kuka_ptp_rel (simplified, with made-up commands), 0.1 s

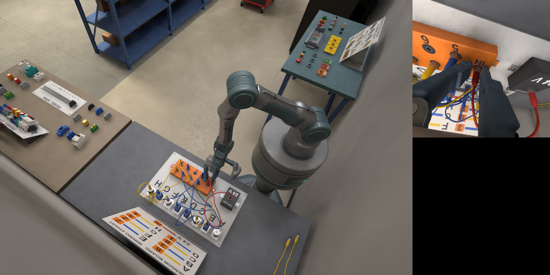R joints 103 54 129 -56 -31 -1, 35 -446 57, 37 -33 -87, 72 70 4, 19. Torso joints 400. Base. Camera 493 -655 1254, -52 18 -84, 25 97 5

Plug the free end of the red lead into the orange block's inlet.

PTP_REL {A1 -0.82, A2 -0.49, A3 0.04, A4 1.13, A5 1.31, A6 -0.31}
GRIP(26.3)
